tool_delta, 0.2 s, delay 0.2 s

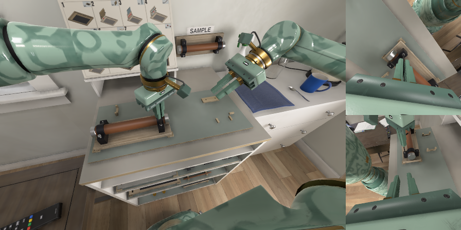R 146 261 321, -71 66 -24, -33 -1 95, 20. L -46 317 276, 0 100 1, -69 1 -73, 4. Base. Head -20 49. Camera 444, 0 76 65, 100 0 0

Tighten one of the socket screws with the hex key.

R500500500 L499500500499500532496 B500500500
